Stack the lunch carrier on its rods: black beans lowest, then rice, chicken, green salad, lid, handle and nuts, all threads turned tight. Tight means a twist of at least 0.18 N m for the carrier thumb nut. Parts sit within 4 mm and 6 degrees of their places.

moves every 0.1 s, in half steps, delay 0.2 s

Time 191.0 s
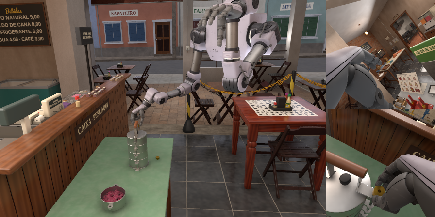C518 R455645604498596473401501510017t515532624i522564625m505564625r489540562l473538556e550592659 L541504456459582460562557554096t515512623i526395624m505394625r484394622l460398603e579556504

R504500498502606502500
R504500498502592502500t502519493i499490497r500501497l500501498
R502500498502570500500
R502500500502538500500t502518494i499491497m500491497r500501498l500501498
R502500500500512500500t502517495r500501499l500501498
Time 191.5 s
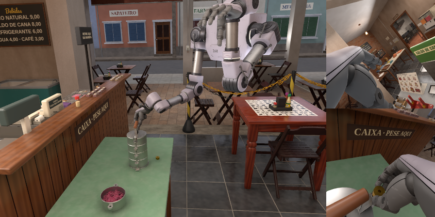C518 R455645603476596486450500586017t515531624i522563625m505564625r488541558l473538554e551594632 L541504456459582460562557554096t515512623i526395624m505394625r484394622l460398603e579556504

Rr500501499
Rr500501499l500501499
R500500502500494498500t502513496i499493498m500493497
R500500502500476498500t500504499i500498499m500498499
R500500504500452500500t499500500i500501500m500501500r500499501l500499501
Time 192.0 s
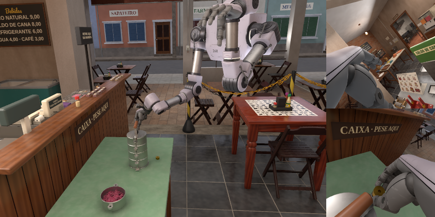C518 R455645603475596489458500591018t515531624i522564625m505564625r488543556l472540551e548593627 L541504456459582460562557554096t515512623i526395624m505394625r484394622l460398603e579556504

R498500504500426500500t499499500
R498500504500404498500i500501500m500501500
R497500506498394500500t500499500i500501500m500501500
R496498504498392500500t500498500i500502500m500503500
R496498500498394500500t500498499i500502500m500501500
